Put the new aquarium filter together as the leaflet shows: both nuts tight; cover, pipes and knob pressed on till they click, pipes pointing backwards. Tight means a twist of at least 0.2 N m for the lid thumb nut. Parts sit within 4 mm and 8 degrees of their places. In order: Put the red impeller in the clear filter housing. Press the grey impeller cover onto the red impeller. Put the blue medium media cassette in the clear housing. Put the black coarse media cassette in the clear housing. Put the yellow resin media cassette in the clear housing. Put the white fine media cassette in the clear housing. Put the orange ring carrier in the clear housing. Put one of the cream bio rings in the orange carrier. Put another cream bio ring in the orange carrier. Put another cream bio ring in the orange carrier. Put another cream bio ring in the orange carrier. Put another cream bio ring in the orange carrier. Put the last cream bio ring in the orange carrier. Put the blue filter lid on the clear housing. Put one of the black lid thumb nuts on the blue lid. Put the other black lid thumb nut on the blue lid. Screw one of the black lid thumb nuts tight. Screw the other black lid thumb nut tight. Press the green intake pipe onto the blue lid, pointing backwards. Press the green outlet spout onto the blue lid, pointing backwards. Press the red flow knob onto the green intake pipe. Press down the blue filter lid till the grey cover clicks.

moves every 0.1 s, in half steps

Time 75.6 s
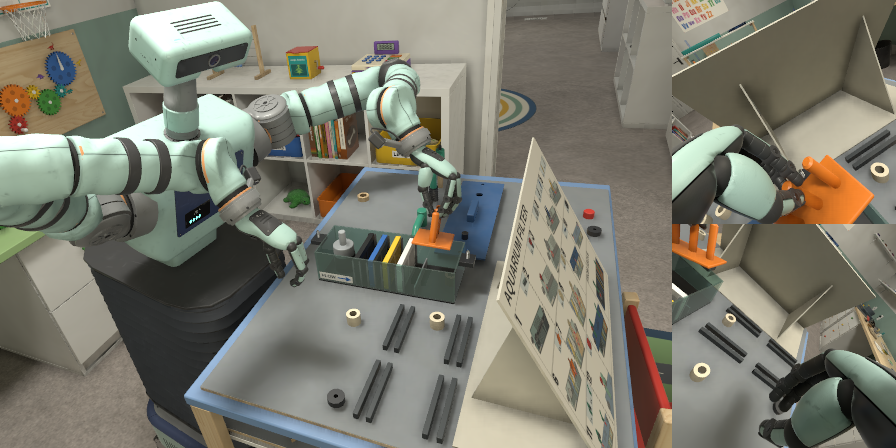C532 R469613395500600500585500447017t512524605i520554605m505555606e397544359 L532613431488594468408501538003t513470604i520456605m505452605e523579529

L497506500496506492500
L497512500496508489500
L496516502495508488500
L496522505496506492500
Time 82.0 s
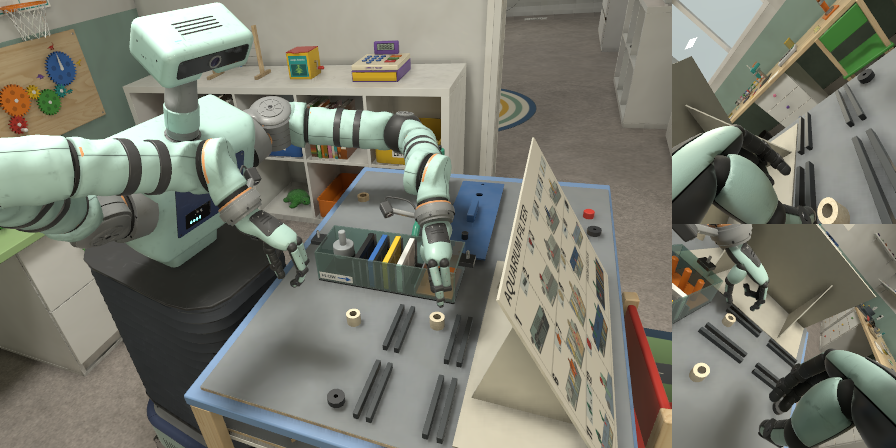C532 R469613395500600500585500447017t512524605i520554605m505555606e397544359 L527633400501597477496523597023t513485605i513437605m505464562e524603506

Lt500499500i499500500
hold
hold
L499526502500506500500i500499500
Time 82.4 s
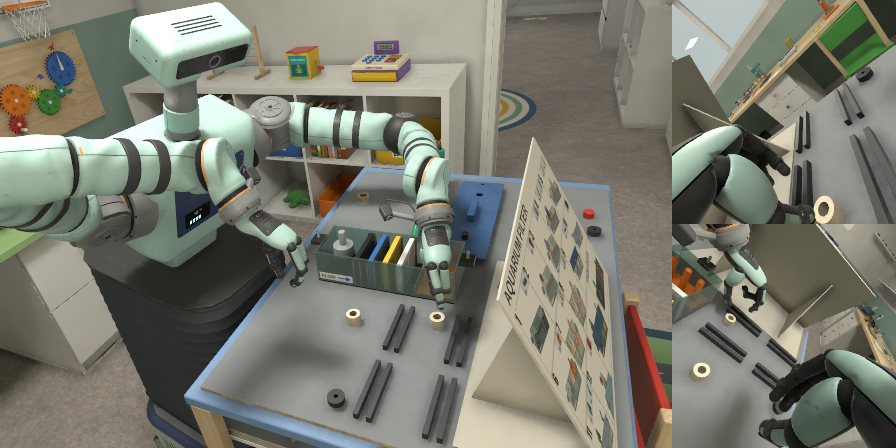C532 R469613395500600500585500447017t512524605i520554605m505555606e397544359 L527635400501597476496524597022t513485604i512437605m505464562e524604506

L497552503500510500500
L499552504500508500500
L499540502
L499520502500500500500
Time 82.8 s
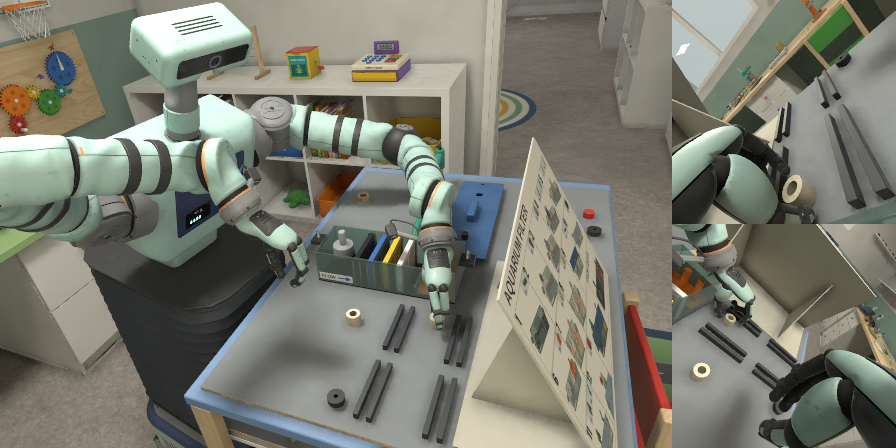C532 R469613395500600500585500447017t512524605i520554605m505555606e397544359 L527646400500597477501523597022t513485605i513437605m505464562e523610506

L497504503
hold
hold
Lt500497500i500503500
Lt500495500i500505500
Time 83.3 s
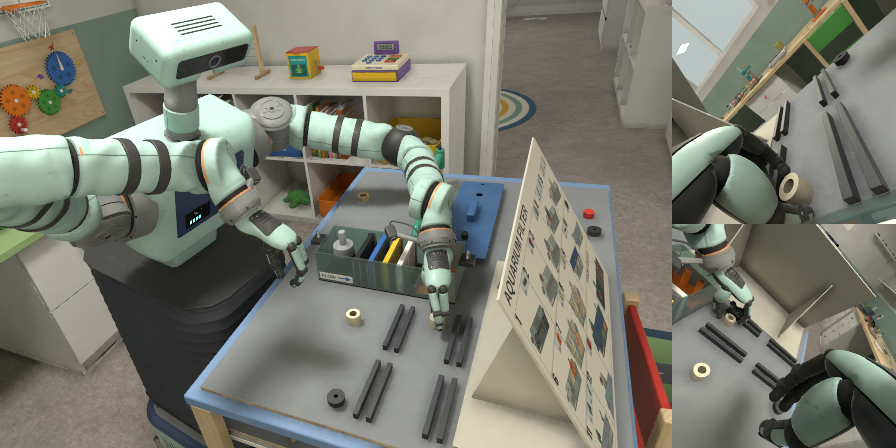C532 R469613395500600500585500447017t512524605i520554605m505555606e397544359 L527646400500597477501523597020t513484605i513438605m505464562e523611506

hold
Lt500495500i500505500
Lt500496500i500505500
Lt500496500i500505500
